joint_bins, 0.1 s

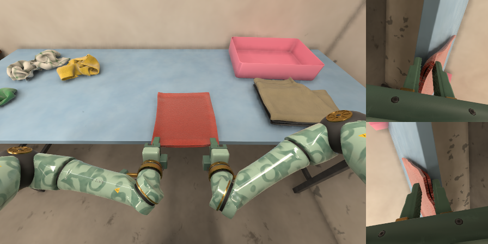R joints 83 23 -128 123 36 -129 79, 470 -108 13, 93 -1 -37, -37 0 -93, 20. L joints 66 29 -108 120 18 -119 53, 478 94 8, 93 1 -37, 37 -2 93, 20. Torso joints 256. Base. Head 0 50. Camera 178 0 486, 64 0 -77, 0 -100 0

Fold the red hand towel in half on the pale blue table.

128 128 128 128 128 128 128 24 128 128 128 128 128 128 128 24 128 128 128 128 128 128
